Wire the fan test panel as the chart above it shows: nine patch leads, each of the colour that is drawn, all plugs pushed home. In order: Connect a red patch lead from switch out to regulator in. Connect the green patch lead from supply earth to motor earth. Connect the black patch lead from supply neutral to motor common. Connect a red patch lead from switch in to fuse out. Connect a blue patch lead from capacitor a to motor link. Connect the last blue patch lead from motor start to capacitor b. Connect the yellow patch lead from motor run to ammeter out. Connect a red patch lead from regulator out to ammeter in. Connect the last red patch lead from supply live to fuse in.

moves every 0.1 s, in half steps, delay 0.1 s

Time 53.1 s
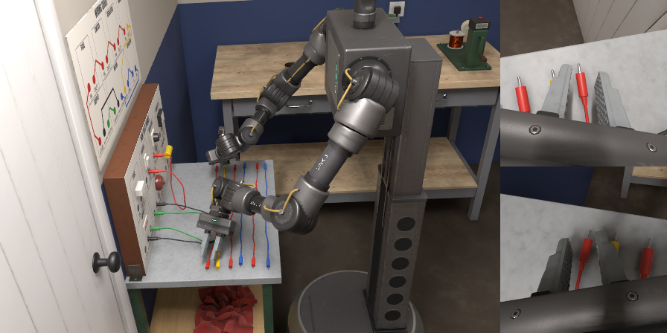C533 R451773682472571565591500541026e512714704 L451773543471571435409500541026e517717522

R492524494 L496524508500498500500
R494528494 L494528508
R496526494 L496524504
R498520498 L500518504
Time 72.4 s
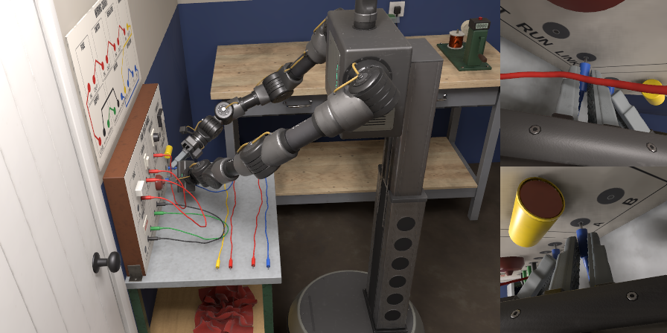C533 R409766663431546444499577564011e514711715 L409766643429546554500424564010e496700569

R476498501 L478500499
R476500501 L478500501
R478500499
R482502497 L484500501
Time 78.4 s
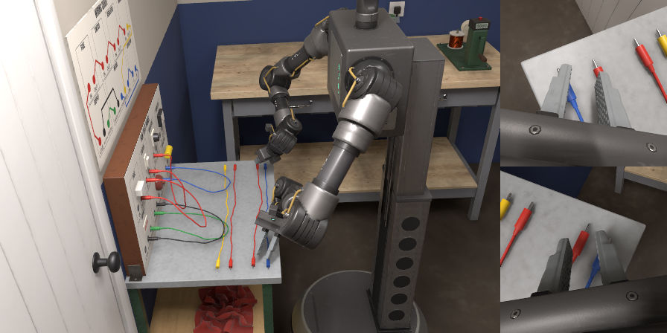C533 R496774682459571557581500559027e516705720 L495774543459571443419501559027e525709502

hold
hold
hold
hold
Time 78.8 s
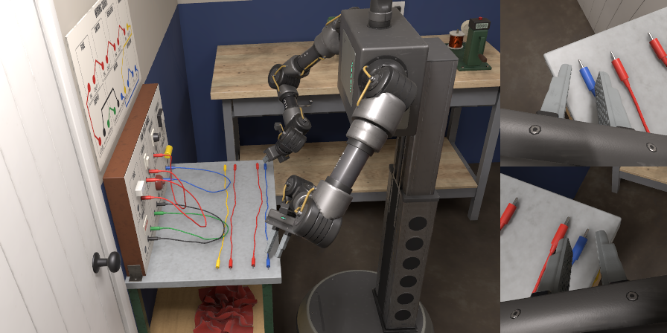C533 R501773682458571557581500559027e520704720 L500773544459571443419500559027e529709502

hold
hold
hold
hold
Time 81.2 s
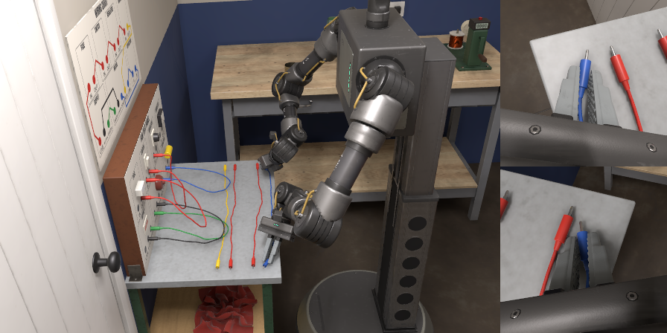C533 R498781681465571561586500550011e524711715 L497781544464570439413500550011e531714508

hold
R498484498500496502500 L495480512502506500500
R492466494500490502500 L491458530504514498500
R478450491500482502500 L479448557506524498500
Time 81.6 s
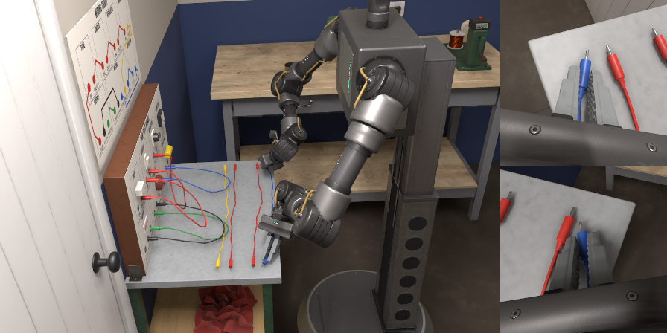C533 R498779680463571560585501552011e523710715 L496778546462571441415499553010e530714507

R464446490500478502500 L470450581506532500500
R446446492500474504500e465456518 L459454600506538502500e454488542
R434452495500472504500e471456521 L457464608508538502500e456490550
R424458497500470504500e481460525 L455474610508538502500
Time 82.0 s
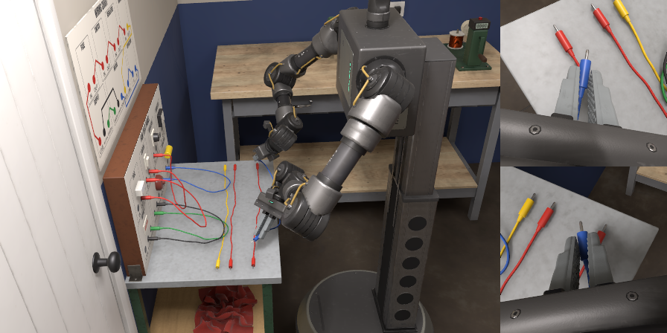C533 R489768678452570553575503566011e517703719 L490768564450573454430497571011e523711512

R416462496498470506500e491468528 L455478610508538502500
R414466498498470506500e499474530 L455480610508538504500
R416470500500472506500 L455482610510536502500
R416470500500472508500 L449482610510536502500
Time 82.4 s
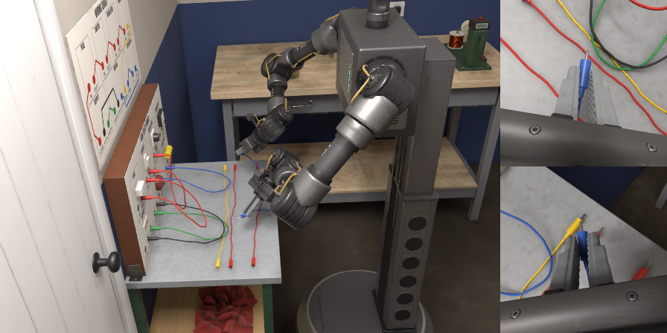C533 R472760678440569540559505580011e515696725 L480764587438574473452491587010e517711523

R416472498498470508500 L445484606508538502500
R416472498498470508500 L439486603508538504500
R416474502500470510500 L436488595506536504500
R414476500498470510500 L431492569504530504500
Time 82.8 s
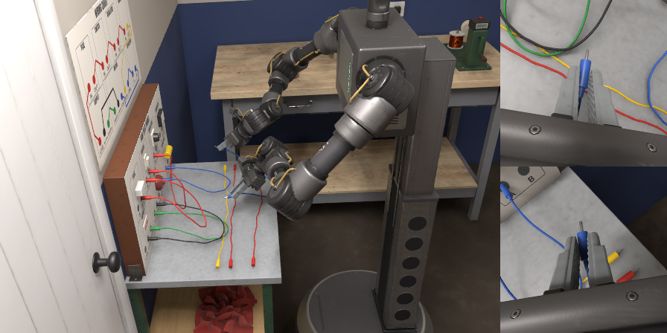C533 R454754678429566526541508591011e521697730 L468760609433574494476486596010e515712534

R414484502498470508500 L428498541502524504500
R418500500496470504500e530532491 L415506518500520506500
R420516496496472500500 L402510505500516506500
R428538495494472494500 L392514499500512502500
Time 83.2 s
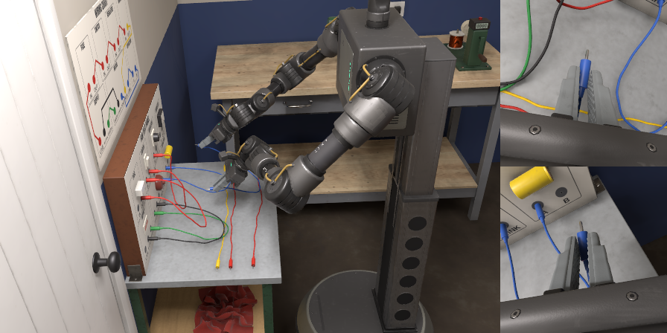C533 R436752678423563509521511597011e529704730 L451760617430571506494486599010e513711540

R432552493494474490500 L390516499500508500500e484486537
R442556491495478488500 L392520499500506500500e478480547
R446548492497482488500 L394520499500504502500e471470557
R452534494496488492500 L410514496500500504500
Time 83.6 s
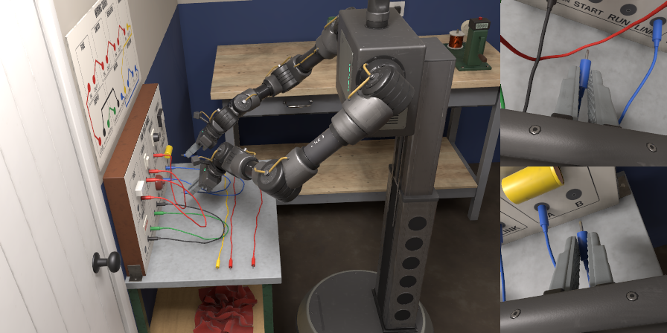C533 R422762676427568494504513599011e524705725 L428764618430571510500486599010e509707548

R462518496498492496500 L434508495
R472508499 L458502496
R480500499 L474500497
R488500499 L484500497
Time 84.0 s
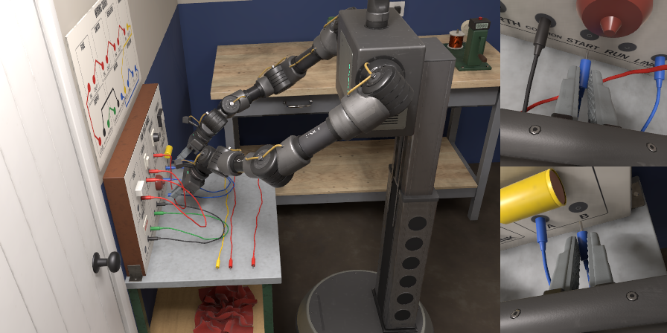C533 R414766676429570490499514599011e517703718 L416766618429570510500486599010e504701558

R490500498 L490500496
L496500498
L498500500
hold
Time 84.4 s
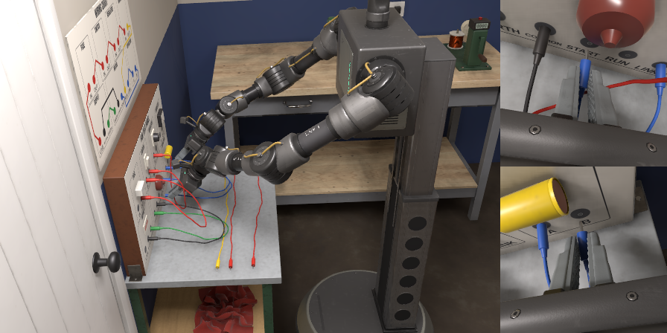C533 R412766675429570490499514599011e515703716 L414766618429570510500486599010e504700561

hold
R496500502 L496500500
R488500503 L490500502
R484500501 L486500501
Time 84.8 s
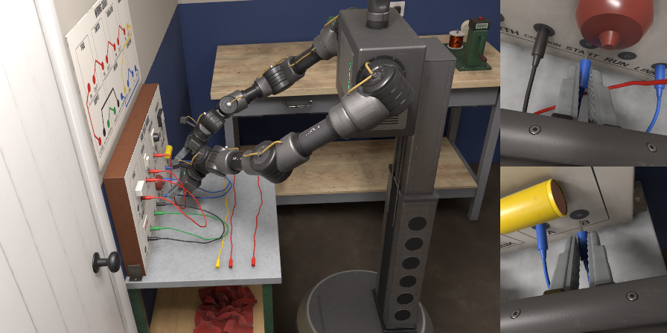C533 R412766676429570490499514599011e515703716 L413766618429570510500486599010e504700561

R486500499500500498500 L486500499
R486498499 L484498499
R484496501 L484498499
R480494503 L480496499500500502500
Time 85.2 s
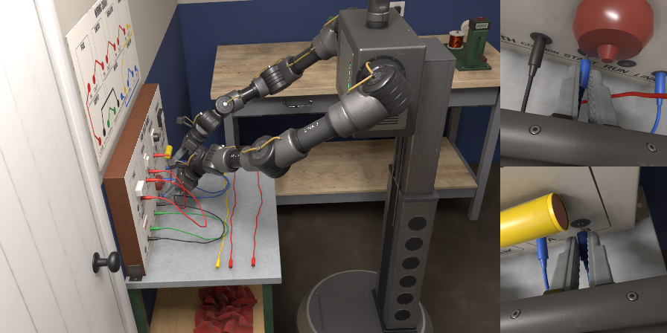C533 R409766676430571490499514599010e513702714 L410766618430571510500486599010e503698565

R476494503 L476496499
R478496501 L478496501
R478498501 L478498501
R478500501 L480500501
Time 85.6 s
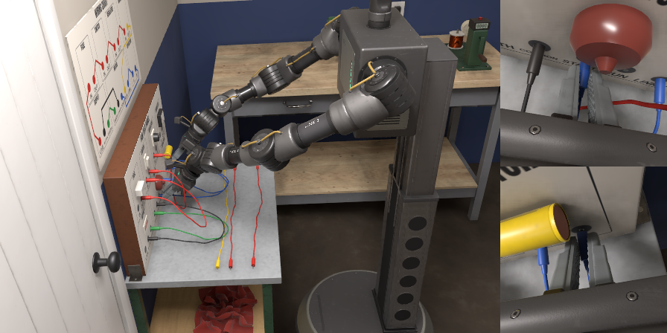C533 R407766676431571490499514599010e510700711 L408766618430571509500486599011e502695570

R480500501 L484500501
R484500501
L484500501
hold
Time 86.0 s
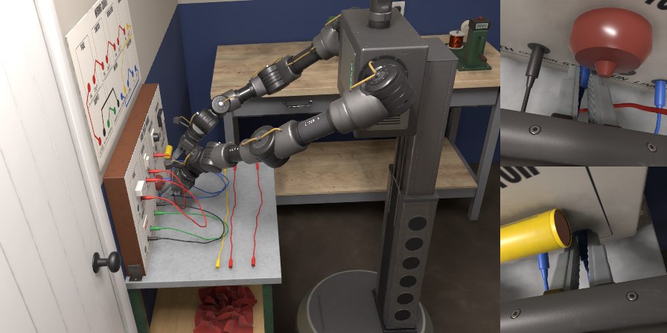C533 R406766676431571490499514599010e510700710 L408766618430571509499487599010e502694572

hold
R492500502 L492500502
R500500502500502502516 L500500500502500504516
R502500502
R502500500500500502500 L502500500
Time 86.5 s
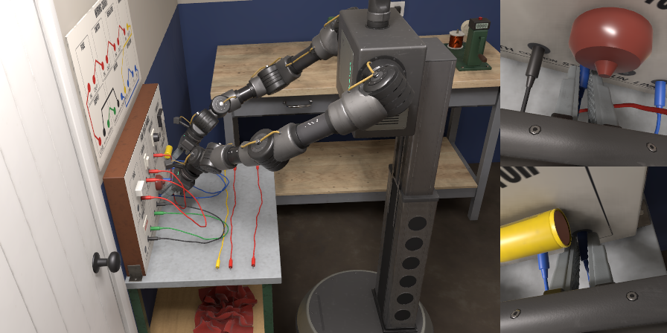C533 R406766676430571490500514599013e510700711 L408766618429570509499486599013e502695569

L504498502
R504496500 L506496500
R510490502500504502500 L518486499
R522480503502510502500 L538474494
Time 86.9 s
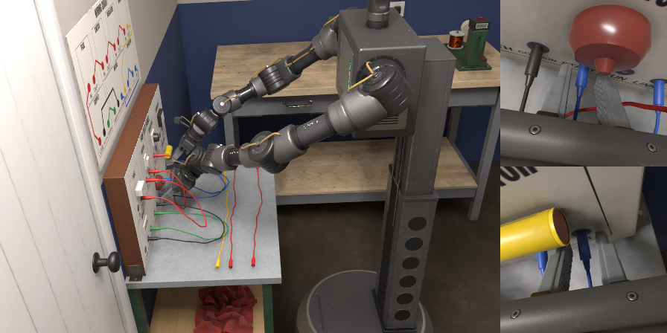C533 R407766676430570490500514599026e511701712 L408766618429570510500486599026e502696568

R536466504502516502500 L566464493500494500500
R548456506502520504500 L588460494500486500500
R556454509504524506500 L606468497500478498500
R558460511504528504500 L610478499500472498500
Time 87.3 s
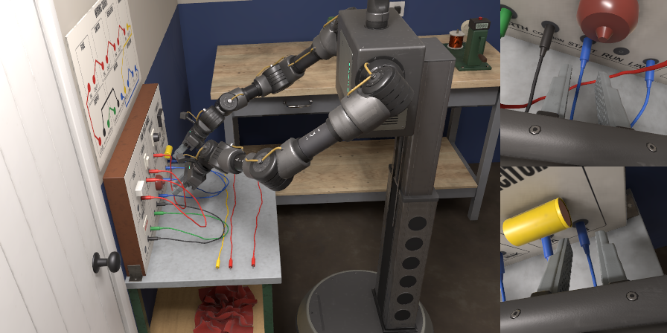C533 R413760677428569498510513599026e516702718 L421759617429570506495486599026e504702553

R554466510504528502500 L612486501498470498500
R552470508504528502500 L610488499498470496500
R550480506504528502500 L606488493496472496500
R550486506504530500500 L599490485496472496500
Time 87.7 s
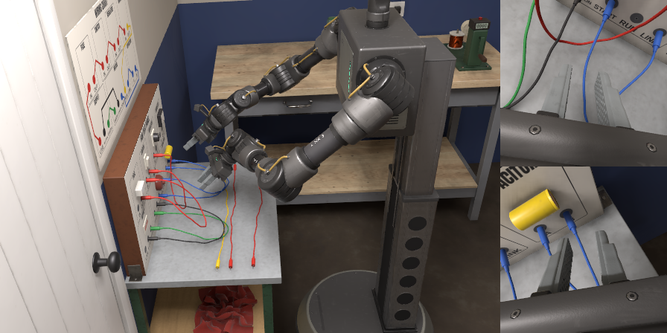C533 R425752679427567514529511595026e522704723 L444755617430571492475487596026e509708549

R550492506502530500500 L582492462498470496500
R550496506502528498500 L561494435500468494500
R546502506504528496500 L536498410500470494500
R546508504504528496500 L517500391502470496500e513504433
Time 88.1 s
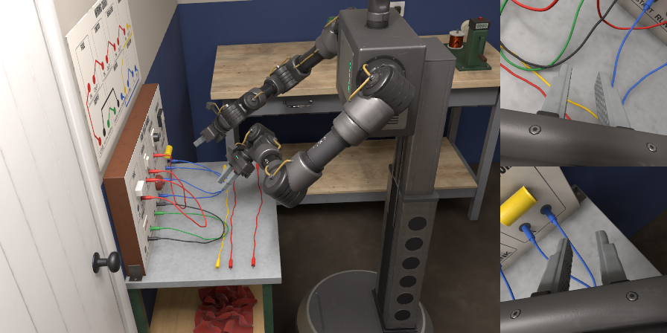C533 R436750680432567530548509587026e523705723 L461753609435573477456488589026e513711546

R546512502504528496500 L503502382502470498500
R546516502502528496500 L497504384500470498500
R546522504502528494500 L495506386498470498500
R544526506502528494500 L493506388496470500500
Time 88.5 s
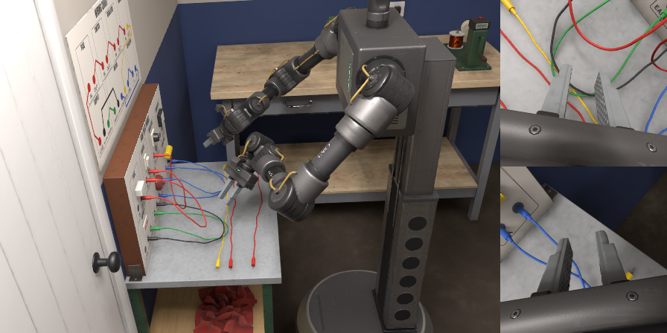C533 R446752681441567545565506576026e522706721 L463754586443575465438488577026e516712530

R540532504500528494500 L491510385494470500500
R536538504500528494500 L489514385490468500500
R532544501500528494500 L489524391488466497500
R526548501500528496500 L491538401486468497500
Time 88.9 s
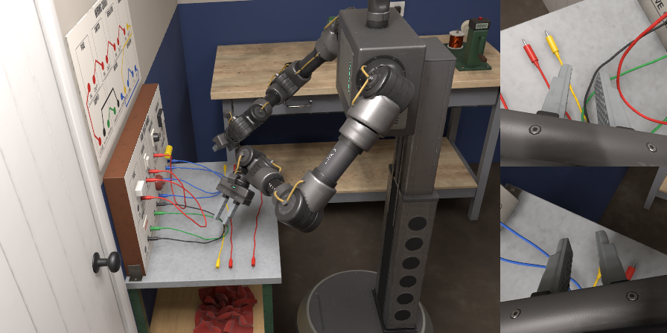C533 R454759682454570556579503561026e523710715 L461756561453573451422492562026e520711518

R518550501500526496500 L491558424488472495500
R512548503500522496500 L494568450492476496500
R508540502500516498500 L499562476496484496500
R504532500498512500500 L500548490500492496500
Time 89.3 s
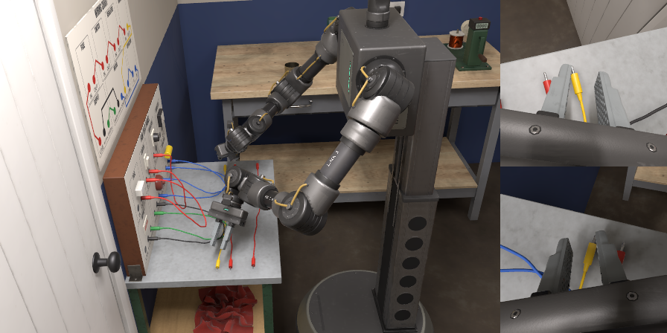C533 R459769682468571563589500545026e523714707 L459767545467570437410498544026e522713518

R502516500 L500524500
R502506500 L502508500500498500500
hold
hold
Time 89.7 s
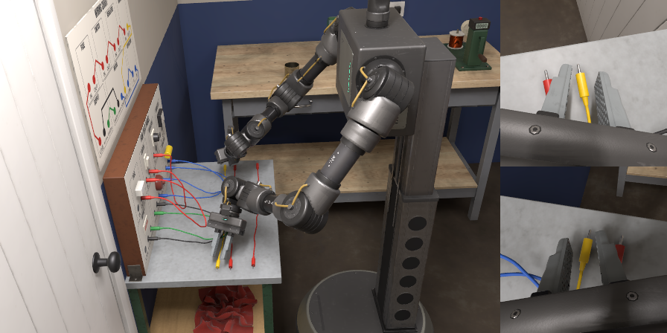C533 R459773683471571564591500540026e524715705 L459773543471570435409500540026e523715522

hold
hold
R498498498
hold
hold
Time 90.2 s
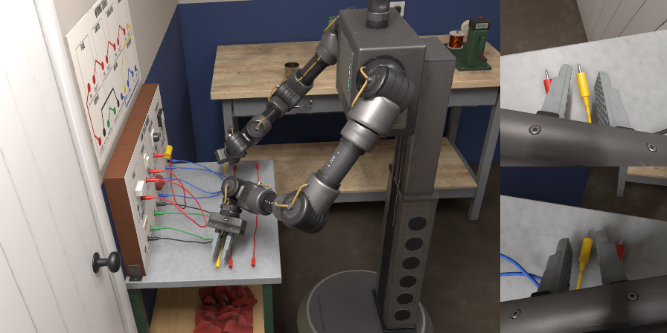C533 R459773682471571564591500541026e524715705 L460773543471570435408500540026e523715522

hold
R498512498 L496512504
R494524496502500498500 L494522508
R494530496 L494528508
R496528496 L494526506
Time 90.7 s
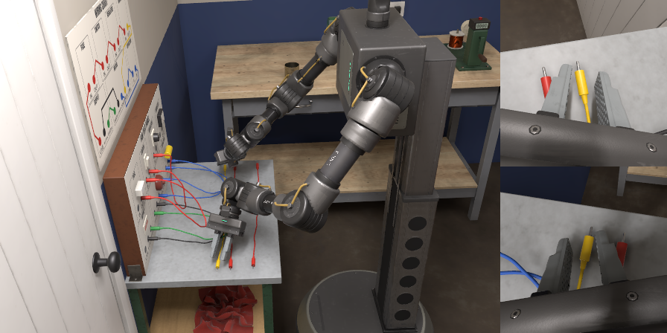C533 R458776682472571565591499541026e523716703 L459776544471570435408500540026e523716524

R500522498 L498520502502502500500
R500514498 L500512502
R500506498 L500508500
R500504500 L500506500
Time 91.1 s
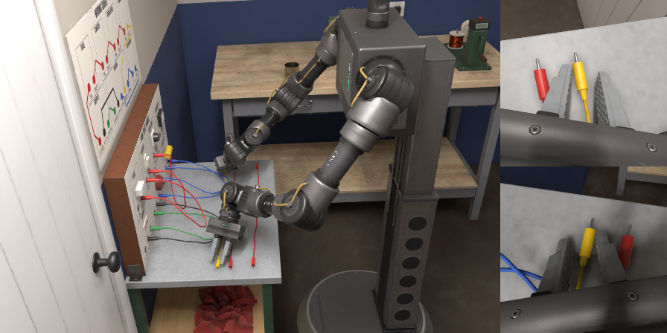C533 R458781681472571565591499541026e523717700 L458780545471571436409500541026e523716526

hold
R500502500
R500502500500500500473 L500502500500500500474
hold
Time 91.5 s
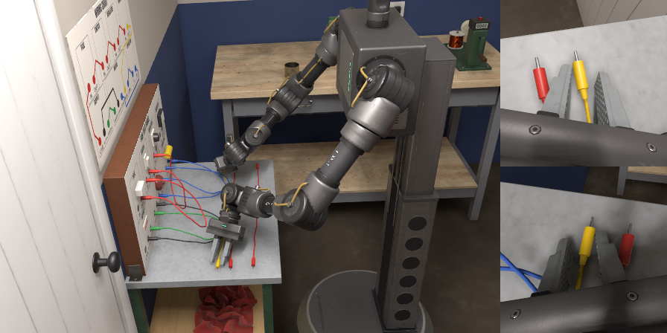C533 R458781681472571565591499541026e523717700 L458781545471571436409500541026e524717526

hold
hold
hold
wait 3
R506482494500496500500 L506480506502504500500
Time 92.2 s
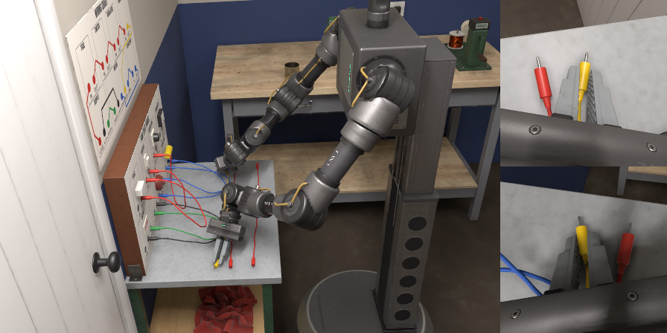C533 R458781681472571565591499541010e523717699 L458781545471570435409500541011e523717526

R517460489498490500500 L515458513502510500500
R539444488496484502500 L541444514504518498500
R563442489494478502500e517486571 L565442513506524498500e519486427
R581448490494472500500 L584448512508528498500e526482421
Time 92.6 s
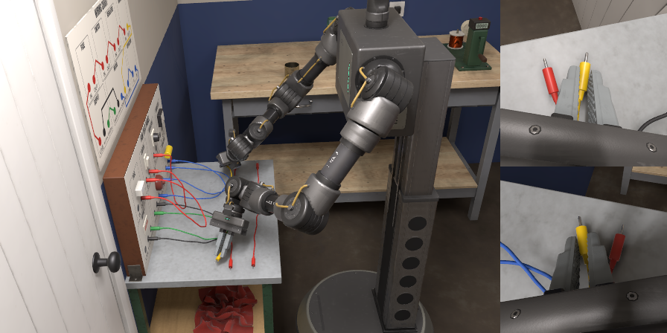C533 R461774679467572561588501547010e525716706 L462774547467572439412499547011e525716520

R584452492492470500500 L583458514508530496500e527482431
R574446495492470502500 L573462527510530496500e520486449
R556434499492470506500 L552462548510530498500e505488472
R532416503494472510500 L529460571512532503500e488492497
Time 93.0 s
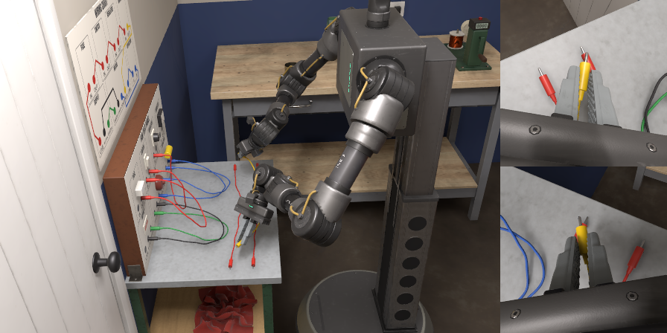C533 R478763677454574549576505564010e529710723 L479764551456576453424496565011e530712505

R512404507493474512500 L510460589512532505500e477494517
R494406506493480514500 L494464594514528507500
R484412505495484514500 L484468589512524507500
R482430503495488512500 L483476571510520504500
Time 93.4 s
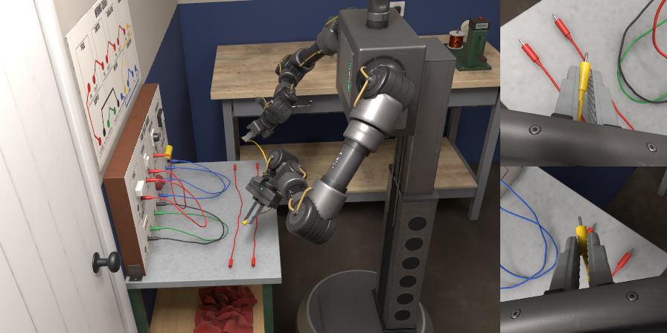C533 R482744678440572535562514577010e529700735 L482755568445578470441488580011e526710508

R486452503498492510500 L486484549508512504500
R492474502 L491492526504506502500
R496490500
hold
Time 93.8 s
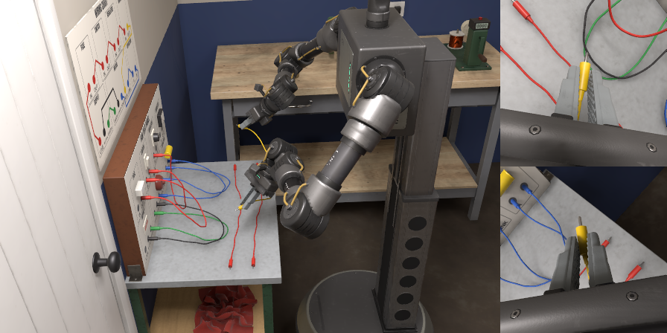C533 R479733679433568530556520581010e528695739 L479752579440577480449482584011e523711513

hold
hold
B502500500
B509500500
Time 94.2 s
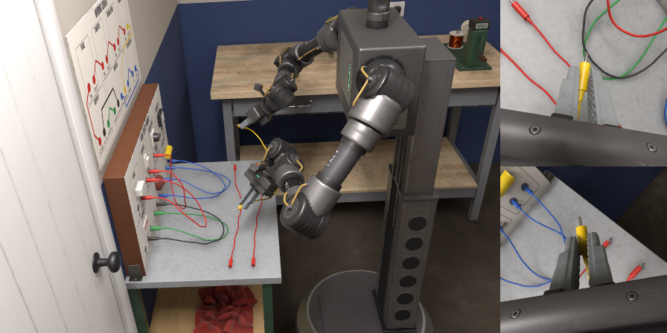C533 R479733679433568530556520580010e528695739 L479752579440578480449482584011e523711513

L500500500 B517500501
B518500501
hold
hold
